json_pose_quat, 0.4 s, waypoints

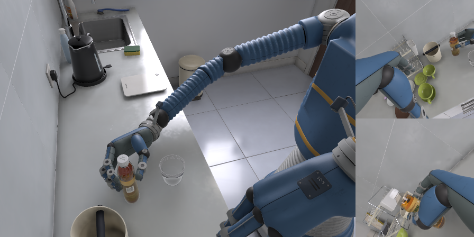R 986 56 968, 8 100 0, 100 -8 1, 45, tips 27 40 197, 36 111 199, 7 111 199, -22 110 193. L 725 401 1154, 0 0 -100, -100 0 0, 154, tips 27 18 196, 41 -167 199, 11 -168 200, -18 -64 106. Camera 972 590 1702, -20 -70 -69, -96 28 0
{"right": {"position": [0.986, 0.056, 0.968], "rotation": [0.478, -0.518, -0.479, -0.523], "gripper": 0.045, "thumb": [0.027, 0.040, 0.197], "index": [0.036, 0.111, 0.199], "middle": [0.007, 0.111, 0.199], "ring": [-0.022, 0.110, 0.193]}, "left": {"position": [0.725, 0.401, 1.154], "rotation": [0.001, 0.707, -0.707, 0.000], "gripper": 0.154, "thumb": [0.027, 0.018, 0.196], "index": [0.041, -0.167, 0.199], "middle": [0.011, -0.168, 0.200], "ring": [-0.018, -0.064, 0.106]}}

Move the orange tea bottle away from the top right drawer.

{"right": {"position": [0.986, 0.055, 1.004], "rotation": [0.479, -0.520, -0.478, -0.522], "gripper": 0.030, "thumb": [0.031, 0.080, 0.184], "index": [0.036, 0.088, 0.193], "middle": [0.008, 0.098, 0.195], "ring": [-0.021, 0.106, 0.192]}, "left": {"position": [0.724, 0.386, 1.155], "rotation": [0.001, 0.648, -0.762, 0.001], "gripper": 0.128, "thumb": [0.027, 0.002, 0.198], "index": [0.041, -0.147, 0.200], "middle": [0.011, -0.151, 0.200], "ring": [-0.018, -0.064, 0.107]}}
